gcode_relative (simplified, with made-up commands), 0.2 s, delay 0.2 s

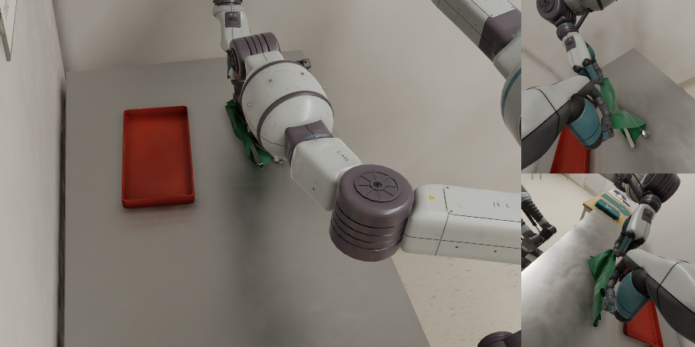R 675 -573 109, 1 3 -100, 11 99 3, 0, tips 24 51 132, 29 66 135, 9 56 79. L 672 -418 111, 0 -3 -100, -14 99 -3, 0, tips 24 -49 133, 28 -67 135, 9 -56 78. Base. Camera 873 1093 1135, -11 -78 -61, -99 15 -1

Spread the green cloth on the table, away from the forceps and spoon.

T1 G91 G1 X-2.2 Y0.0 Z16.7 A0.0 B-0.1 C-1.4 S0.0
T2 G91 G1 X-2.0 Y0.6 Z16.6 A0.0 B0.1 C0.9 S0.0
